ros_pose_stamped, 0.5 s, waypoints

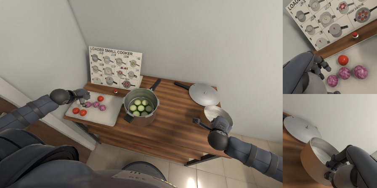R 462 -303 113, 25 -15 -96, 83 -48 29, 0, tips 15 44 123, 24 55 126, 7 54 126, -10 42 56, -22 42 51. L 411 453 132, 0 0 -100, -96 -26 0, 33, tips 15 -14 124, 15 -79 126, 6 -44 74, -10 -41 65, -22 -39 60. Base. Camera 122 19 727, 58 16 -80, 26 -96 0
right_pose: {position: {x: 0.4616, y: -0.3029, z: 0.1131}, orientation: {x: 0.857, y: 0.493, z: 0.074, w: 0.128}}
right_gripper: {position: 0.0000}
right_thumb: {thumb_x: 0.0149, thumb_y: 0.0443, thumb_z: 0.1231}
right_index: {index_x: 0.0235, index_y: 0.0547, index_z: 0.1255}
right_middle: {middle_x: 0.0066, middle_y: 0.0542, middle_z: 0.1261}
right_ring: {ring_x: -0.0100, ring_y: 0.0419, ring_z: 0.0561}
right_little: {little_x: -0.0220, little_y: 0.0419, little_z: 0.0506}
left_pose: {position: {x: 0.4107, y: 0.4531, z: 0.1315}, orientation: {x: -0.795, y: 0.607, z: 0.000, w: 0.000}}
left_gripper: {position: 0.0325}
left_thumb: {thumb_x: 0.0148, thumb_y: -0.0140, thumb_z: 0.1244}
left_index: {index_x: 0.0151, index_y: -0.0791, index_z: 0.1257}
left_middle: {middle_x: 0.0063, middle_y: -0.0439, middle_z: 0.0738}
left_ring: {ring_x: -0.0102, ring_y: -0.0406, ring_z: 0.0654}
left_little: {little_x: -0.0217, little_y: -0.0388, little_z: 0.0599}
base: {forward: 0.0000, left: 0.0000, turn_left: 0.000}

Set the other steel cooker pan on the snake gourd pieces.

right_pose: {position: {x: 0.4567, y: -0.2526, z: 0.2055}, orientation: {x: 0.824, y: 0.548, z: 0.081, w: 0.122}}
right_thumb: {thumb_x: 0.0239, thumb_y: 0.0903, thumb_z: 0.0891}
right_index: {index_x: 0.0165, index_y: 0.0258, index_z: 0.1085}
right_middle: {middle_x: 0.0032, middle_y: 0.0260, middle_z: 0.1059}
right_ring: {ring_x: -0.0100, ring_y: 0.0430, ring_z: 0.0561}
right_little: {little_x: -0.0213, little_y: 0.0411, little_z: 0.0509}
left_pose: {position: {x: 0.4104, y: 0.4532, z: 0.1316}, orientation: {x: -0.795, y: 0.607, z: 0.000, w: 0.000}}
left_gripper: {position: 0.0327}
left_thumb: {thumb_x: 0.0149, thumb_y: -0.0138, thumb_z: 0.1244}
left_index: {index_x: 0.0152, index_y: -0.0793, index_z: 0.1258}
left_middle: {middle_x: 0.0063, middle_y: -0.0439, middle_z: 0.0734}
left_ring: {ring_x: -0.0103, ring_y: -0.0406, ring_z: 0.0656}
left_little: {little_x: -0.0214, little_y: -0.0391, little_z: 0.0594}
